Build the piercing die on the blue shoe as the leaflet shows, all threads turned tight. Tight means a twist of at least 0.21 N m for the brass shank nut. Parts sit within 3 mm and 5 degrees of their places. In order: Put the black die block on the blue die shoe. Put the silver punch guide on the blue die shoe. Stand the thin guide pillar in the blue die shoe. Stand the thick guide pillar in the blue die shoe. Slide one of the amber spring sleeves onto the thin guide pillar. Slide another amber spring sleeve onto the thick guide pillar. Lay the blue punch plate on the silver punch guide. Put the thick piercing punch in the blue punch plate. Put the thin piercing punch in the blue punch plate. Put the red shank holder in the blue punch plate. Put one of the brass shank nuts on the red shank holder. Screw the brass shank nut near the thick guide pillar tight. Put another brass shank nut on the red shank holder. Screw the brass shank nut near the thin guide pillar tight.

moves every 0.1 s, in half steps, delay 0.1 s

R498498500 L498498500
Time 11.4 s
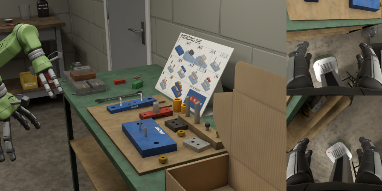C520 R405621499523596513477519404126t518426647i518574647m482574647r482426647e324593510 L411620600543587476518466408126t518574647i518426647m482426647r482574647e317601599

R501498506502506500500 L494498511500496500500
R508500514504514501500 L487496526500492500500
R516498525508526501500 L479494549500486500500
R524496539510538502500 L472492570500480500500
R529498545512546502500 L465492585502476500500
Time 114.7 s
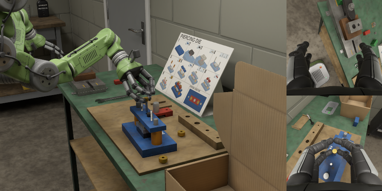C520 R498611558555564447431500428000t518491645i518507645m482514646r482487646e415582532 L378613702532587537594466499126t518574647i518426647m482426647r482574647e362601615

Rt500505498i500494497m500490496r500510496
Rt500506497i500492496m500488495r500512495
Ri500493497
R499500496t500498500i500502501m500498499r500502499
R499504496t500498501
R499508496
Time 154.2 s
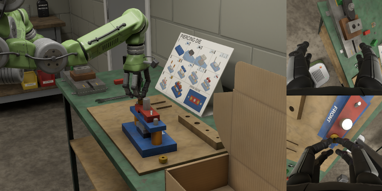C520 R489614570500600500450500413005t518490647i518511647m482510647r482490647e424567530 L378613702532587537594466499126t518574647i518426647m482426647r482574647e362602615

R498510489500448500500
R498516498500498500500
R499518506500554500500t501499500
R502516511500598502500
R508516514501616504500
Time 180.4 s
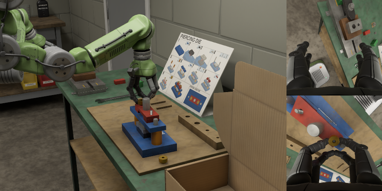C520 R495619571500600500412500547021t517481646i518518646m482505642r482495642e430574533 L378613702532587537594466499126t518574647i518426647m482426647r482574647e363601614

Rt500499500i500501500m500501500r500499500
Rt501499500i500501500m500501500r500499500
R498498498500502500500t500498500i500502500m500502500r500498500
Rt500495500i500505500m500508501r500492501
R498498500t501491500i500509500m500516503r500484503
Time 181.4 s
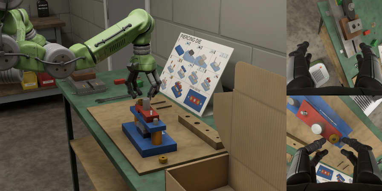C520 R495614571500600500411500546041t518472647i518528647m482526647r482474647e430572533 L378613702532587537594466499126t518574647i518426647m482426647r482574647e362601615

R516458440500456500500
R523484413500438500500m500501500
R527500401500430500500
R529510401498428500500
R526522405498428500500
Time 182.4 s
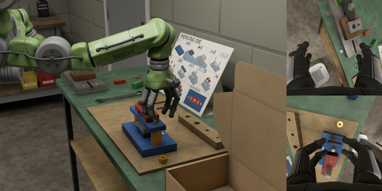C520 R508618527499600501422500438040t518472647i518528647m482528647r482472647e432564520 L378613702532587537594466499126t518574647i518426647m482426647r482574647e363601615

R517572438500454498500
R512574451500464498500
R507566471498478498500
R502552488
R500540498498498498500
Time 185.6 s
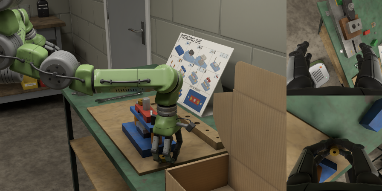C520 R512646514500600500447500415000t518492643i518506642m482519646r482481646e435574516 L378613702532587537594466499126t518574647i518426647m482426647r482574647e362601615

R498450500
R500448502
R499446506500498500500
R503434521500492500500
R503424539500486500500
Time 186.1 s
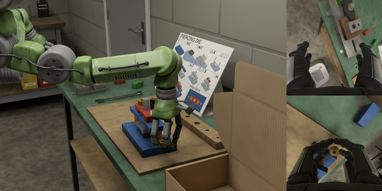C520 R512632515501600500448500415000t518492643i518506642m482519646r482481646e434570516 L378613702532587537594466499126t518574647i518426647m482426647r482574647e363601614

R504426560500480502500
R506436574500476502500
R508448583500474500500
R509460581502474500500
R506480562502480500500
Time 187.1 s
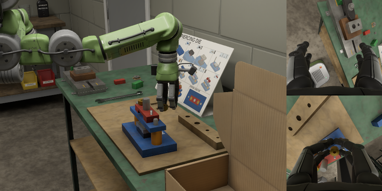C520 R514615541500600500475500403000t518492643i518506642m482519646r482481646e439560525 L378613702532587537594466499126t518574647i518426647m482426647r482574647e363601614

hold
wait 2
R487500502
R477498504
R471498505
R471498505
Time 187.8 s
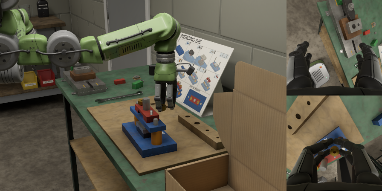C520 R512615542500600500475500403000t518492643i518506642m482519646r482481646e437561525 L379613702532587537594466499126t518574647i518426647m482426647r482574647e362601615

R471500505
R473500505
R479502505
R485504504
R490508500
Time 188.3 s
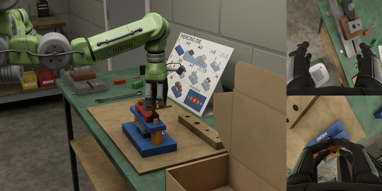C520 R505615544500600500475500403000t518492643i518506642m482519646r482481646e431562524 L378613702532587537594466499126t518574647i518426647m482426647r482574647e362601615

R496510499
R498510498
R498510498502506500500
R497506493502540500500
R494502489500578500500
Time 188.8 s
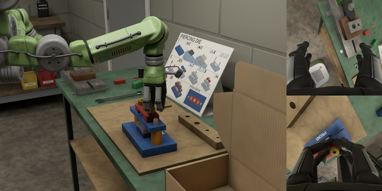C520 R504618544500600500473500404000t518492643i518506642m482519646r482482646e430564524 L378613702532587537594466499126t518574647i518426647m482426647r482574647e363601615

R490502488500598500500
R488500488500604500500
R486500489500608500500
R483502491500610500500
R483502495500610500500
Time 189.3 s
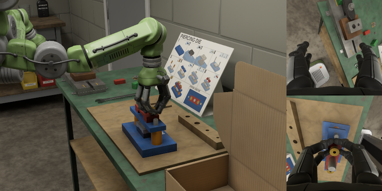C520 R502618541501600500409501460000t518492643i518506642m482519646r482482646e428569523 L378613702532587537594466499126t518574647i518426647m482426647r482574647e362601615

R482500497500608502500
R484500501500602502500
R485502504500590500500
R490502500500554500500
hold
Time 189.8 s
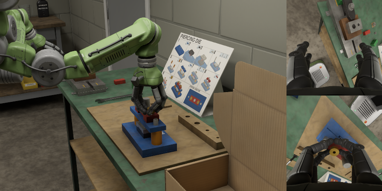C520 R498618541501600500415501553000t518492643i518506642m482519646r482481646e425575523 L378613702532587537594466499126t518574647i518426647m482426647r482574647e362601615

R496500497500502502500
hold
R496502497500500500500
hold
hold
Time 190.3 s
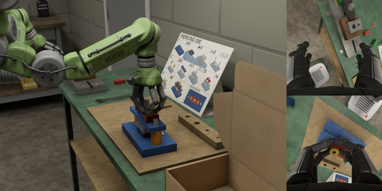C520 R498618541500600500420500560000t518492643i518506642m482519646r482481646e425575523 L378613702532587537594466499126t518574647i518426647m482426647r482574647e362601615

R498498498t500500499
Rt500496501i500504501m500490496r500511496
R499498496t500488503i500513503m500500499r500501499
R499496496t500484504i500519505m500506501r500494501
Rt500487503i500516504m500507501r500493501
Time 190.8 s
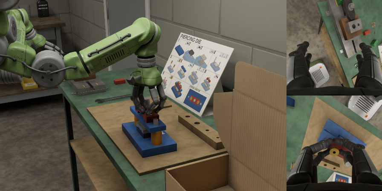C520 R498618541500600500420500560007t518487644i518510643m482520646r482480646e426575523 L378613702532587537594466499126t518574647i518426647m482426647r482574647e362601615

Rm500506501r500493501
Rm500503500r500497500
R498496500
R498492500
R498486498
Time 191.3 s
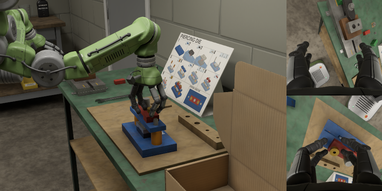C520 R498617541500600500420500560035t518474647i518525647m482526647r482474647e426575523 L378613702532587537594466499126t518574647i518426647m482426647r482574647e362601615

R498482498
R498484500
R500490500
hold
hold
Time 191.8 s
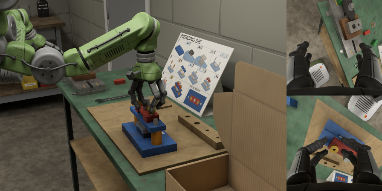C520 R498614541500600500420500560035t518474647i518525647m482526647r482474647e426573523 L378613702532587537594466499126t518574647i518426647m482426647r482574647e362601615

R498500498
R498498498502492500500t500503500i500497500m500497500r500503500
R505498495502452500500t500509500i500491500m500492500r500508500
R512498492500410500500t500512500i500488500m500488500r500512500
R515498494500390500500t500512500i500488500m500488500r500512500
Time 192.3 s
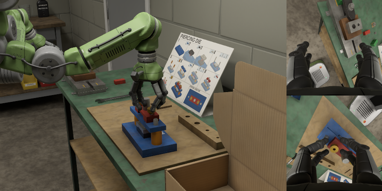C520 R499614541500600501408500538025t518480647i518521647m482522647r482478647e426572523 L378613702532587537594466499126t518574647i518426647m482426647r482574647e363601615

R517498497500386498500t500503499i500495499m500495499r500505499
R516498501500388498500t500511496i500484494m500485494r500516494
R513498504500388498500t500502500i500498500m500497500r500503500
R511500508500386498500t500507498i500491497m500491497r500509497
R509500510500386498500t500497502i500504503m500504503r500496503e511492506
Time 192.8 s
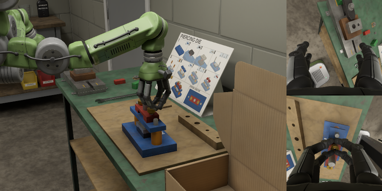C520 R504614541500600500422500437000t518491645i518507645m482508645r482492645e430566523 L378613702532587537594466499126t518574647i518426647m482426647r482574647e363601615

R506500513500388500500i500503502m500503502r500497502e511500506
R504504515500396500500m500503502e507500505
R503510509500442498500e502504502
R498516498500496498500i500501500e498508500
R494516489500554500500
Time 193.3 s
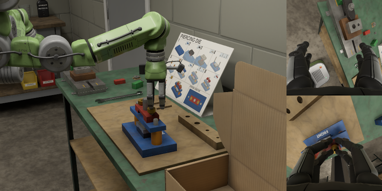C520 R505614545500600500490500401004t518489647i518510647m482510646r482491646e432564525 L378613702532587537594466499126t518574647i518426647m482426647r482574647e363601615

R493516483502598502500
R489516482502616502500r500498501
R485516483500620502500m500501502
R482516487498622502500
R479516490498622502500r500497502e482524497
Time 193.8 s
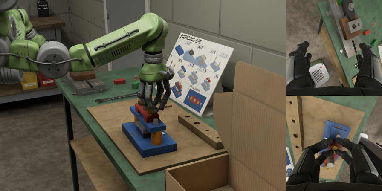C520 R503614541500600501415501448005t518489647i518510647m482510646r482490646e431569523 L378613702532587537594466499126t518574647i518426647m482426647r482574647e363601615

R478516496500620502500m500502502
R478516500500620502500
R479516505497620504500
R483514507499614504500m500504503
R487506506499576504500r500497503e494506501
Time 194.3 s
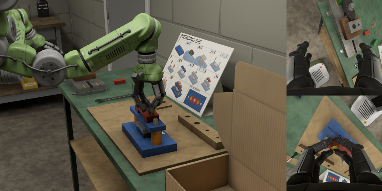C520 R498614541501600501415501553005t518489647i518510647m482508646r482490646e427574523 L378613702532587537594466499126t518574647i518426647m482426647r482574647e362601615

R493496503m500505503e496486501 Le501494496
R501496496500470502500m500506502r500498502
R508498491500424500500
R512500490500404500500m500501500
R512500492500398500500m500499499
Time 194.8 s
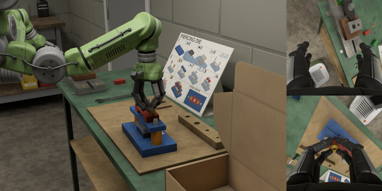C520 R499614541500600501408500539005t518489647i518510647m482513648r482488648e427572523 L378613702532587537594466499126t518574647i518426647m482426647r482574647e363601614

R513500496500398498500r500500499
R514500500500398498500m500498499
R513498504500398498500r500500499
R511498506500398498500m500499499r500501499
R511498508500398498500
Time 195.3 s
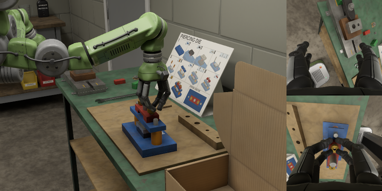C520 R503614541500600501416500446005t518489647i518510647m482511647r482488647e429567523 L379613702532587537594466499126t518574647i518426647m482426647r482574647e363601614

R509498510500398498500e511496506
R504502511500398498500
R502506513500406500500
R501510506500448500500
R498516498500500500500
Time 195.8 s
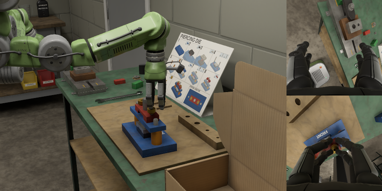C520 R505614544500600500489500401005t518489647i518510647m482510646r482490646e432564524 L378613702532587537594466499126t518574647i518426647m482426647r482574647e362601615

R496516489500556500500m500500501
R493516483500598500500r500499501
R489516482500616500500
R484516485500620502500m500500502r500499502e485524493
R482516489500620502500e483522495
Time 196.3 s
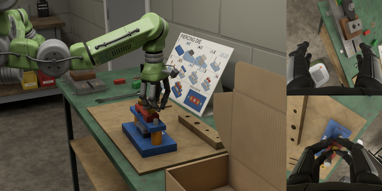C520 R504614542501600501428501431005t518489647i518510647m482511646r482490646e431567524 L378613702532587537594466499126t518574647i518426647m482426647r482574647e363601615

R479516492500620502500
R478516496500622502500r500498502
R478518500498620502500
R479518505497620504500
R481516507499614504500m500502502
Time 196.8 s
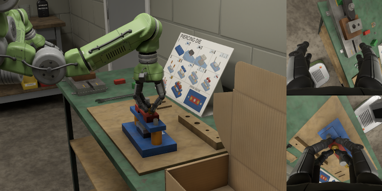C520 R499614540502600501406501533005t518489647i518510647m482509646r482490647e427573523 L378613702532587537594466499126t518574647i518426647m482426647r482574647e362602615

R487506506499576504500r500497502
R493498503m500503502e500492502
R503496496500470502500r500498501e500476500 Le501496496
R508498491500422500500
R510498490500402500500m500500499r500501499
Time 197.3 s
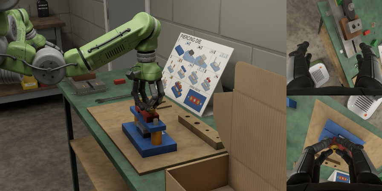C520 R498614541500600500417500555005t518489647i518510647m482511648r482488648e426573523 L379614702532587537594466499126t518574647i518426647m482426647r482574647e362601615

R511498494500400500500
R515500496500398500500r500501499
R514500498500398500500
R514498502500398498500
R511498506500398498500
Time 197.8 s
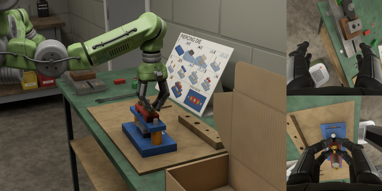C520 R502614541499600500407499463005t518489647i518510647m482511647r482489647e429567523 L378613702532587537594466499126t518574647i518426647m482426647r482574647e362601615

R509498508500398498500
R508498512500398498500
R506502513500398500500
R502506513500406500500
R501512506502448498500
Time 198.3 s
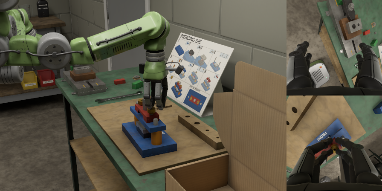C520 R505614544500600500477500403005t518489647i518510647m482510647r482489647e431562524 L378613702532587537594466499126t518574647i518426647m482426647r482574647e362601615

R498516498502500498500
R496518487500556500500
R493518483500598502500
R489518482500616502500
R484516485500620502500e485524493
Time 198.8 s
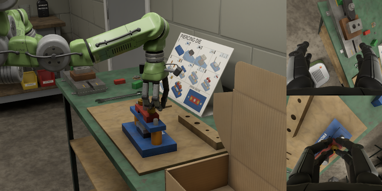C520 R504614542500600501445501416005t518489647i518510647m482510646r482490646e431564524 L378613702532587537594466499126t518574647i518426647m482426647r482574647e363601615

R482516487500622502500e483522495
R479516492500622502500r500499501
R478516496498620502500
R478516500498620502500
R479516505500620502500m500502502
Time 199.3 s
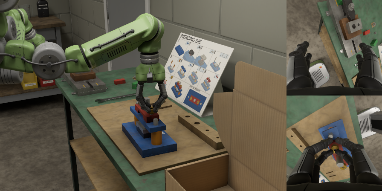C520 R500615540501600501401501512005t518489647i518510647m482510646r482490646e428569523 L378613702532587537594466499126t518574647i518426647m482426647r482574647e362602615

R481516507499614504500r500499502
R487516506499572504500
R494516501499526504500r500499502
R496516499499506504500m500504502
Rr500498502
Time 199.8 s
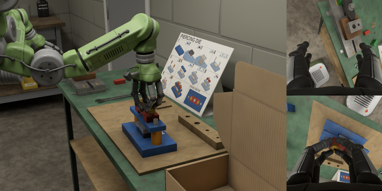C520 R498614541502600501427501569005t518489647i518510647m482509646r482490646e426574523 L378613702532587537594466499126t518574647i518426647m482426647r482574647e362602615

R496514499m500505502
R496506501499508504500
R496496499499504504500
R501496496500466502500m500505502
R508498491500422500500m500501501
R512498490500402500500m500498499r500500499
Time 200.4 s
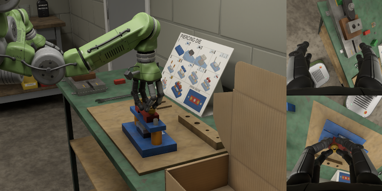C520 R498614542500600500422500562005t518489647i518510647m482513648r482488648e426573523 L379613702532587537594466499126t518574647i518426647m482426647r482574647e362602615

R512498492500400500500r500501499
R513500496500398500500m500498499
R514500500500398498500
R514498502500398498500
R511498506500398498500
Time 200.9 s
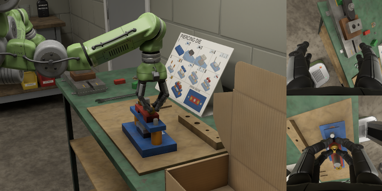C520 R502614541500600501404500473005t518489647i518510647m482511647r482489647e429567523 L378613702532587537594466499126t518574647i518426647m482426647r482574647e362602615

R510498510500398498500e511490506
R509500510500398498500e511498506
R506502511500398500500e509496506
R502506513500406500500e505490505
R501510506500448498500e500494502
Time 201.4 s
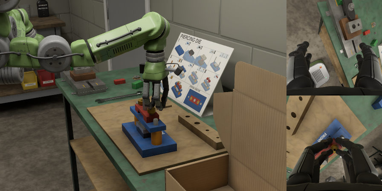C520 R505614543500600500468500405005t518489647i518510647m482511647r482489647e432564524 L378613702532587537594466499126t518574647i518426647m482426647r482574647e362602615

R498516498500500498500
R494518489500556500500
R493518483502598502500
R489518482502616502500
R484516485500620502500m500499501
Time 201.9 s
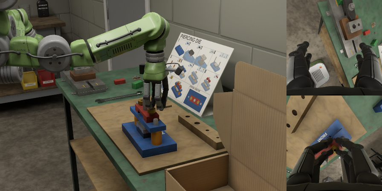C520 R505614543500600501454501411005t518489647i518510647m482511646r482490646e432565524 L378613702532587537594466499126t518574647i518426647m482426647r482574647e363601615

R480516488498620502500
R479516492498620502500
R478516498500622502500
R478516500500622502500r500498501
R479516505500620502500
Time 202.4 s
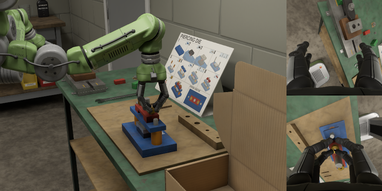C520 R501615540501600501400501501005t518489647i518510647m482509646r482490646e428571523 L378613702532587537594466499126t518574647i518426647m482426647r482574647e363601615

R481514507499612504500m500502502
R487504506499576504500m500503502
R494496501m500505502e498486502 Le500502500
R501494494500472502500e498472500 Le500504500
R506496491500422502500m500504501
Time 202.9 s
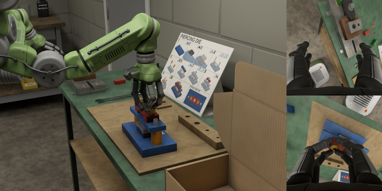C520 R498614542501600501429500570005t518489647i518510647m482509647r482489647e426574523 L378613702532587537594466499126t518574647i518426647m482426647r482574647e362601615

R510498491500402500500m500501500r500501500
R513498494500398498500m500499499
R515498496500398498500
R514498498500400498500
R514500502500398498500
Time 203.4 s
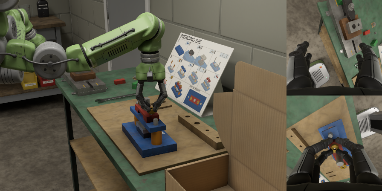C520 R501614541500600500400500492005t518489647i518510647m482511647r482489647e428568523 L378613702532587537594466499126t518574647i518426647m482426647r482574647e362601615

R511500506500398500500
R509498510500398500500e511490506
R509498510500398498500e509496506
R504504511500398498500e505494505
R502504513500406498500e501484504 Le500498498
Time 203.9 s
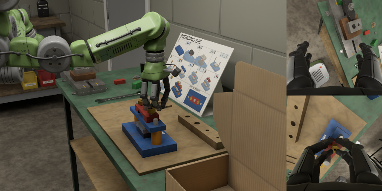C520 R505614543500600500451500413005t518489647i518510647m482511647r482489647e431564524 L378613702532587537594466499126t518574647i518426647m482426647r482574647e362601615

R501510506500448500500
R498516498500500500500
R494516489500556500500
R491516482500598500500
R487516482502616502500r500498501
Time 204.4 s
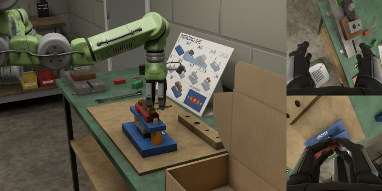C520 R505615544500600500474500403005t518489647i518510647m482511646r482491646e432563524 L378613702532587537594466499126t518574647i518426647m482426647r482574647e362601615

R485516483500620502500
R480516488500622502500m500500501
R479516492500620502500m500499502
R478516498498620502500m500500502r500497502
R477516502498620502500
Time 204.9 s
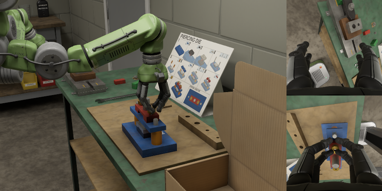C520 R502615540500600501402501479005t518489647i518510647m482510646r482491646e429570523 L378613702532587537594466499126t518574647i518426647m482426647r482574647e363601615

R481516505500622502500
R483514507499614504500m500503502r500497502
R489506506499576504500m500504502
R494496501m500505503
R501496496500470502500
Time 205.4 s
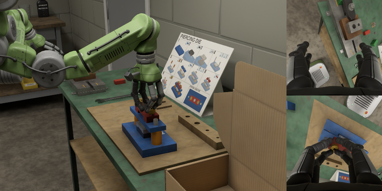C520 R498615542501600501427500569005t518489647i518510647m482508646r482489646e426575523 L378613702532587537594466499126t518574647i518426647m482426647r482574647e362601615

R508496491500422502500m500504501
R510498490500402500500m500502500r500501499
R512498492500400498500r500502499
R513500496500398498500m500499499
R514500500500398500500m500498499e510472502 Le500502500
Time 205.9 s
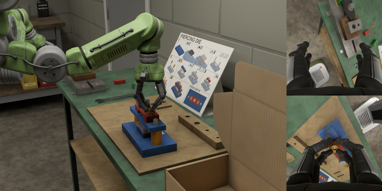C520 R500614540500600501401500511005t518489647i518510647m482512648r482488647e428571523 L378613702532587537594466499126t518574647i518426647m482426647r482574647e362601615

R513498504500398500500e511478504
R513498506500398498500e510486504
R511500508500398498500e508484503 Le500498498
R509500510500398498500e505476505 Le500502500
R506500511500398498500e503476505 Le500504502
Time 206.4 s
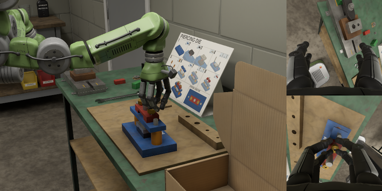C520 R504614542499600500435500424005t518489647i518510647m482511647r482489647e431565524 L379613702532587537594466499126t518574647i518426647m482426647r482574647e362601615

R502504513500406498500
R499510506500448500500
R498516498500500500500
R496518489500556500500
R493518483500598500500
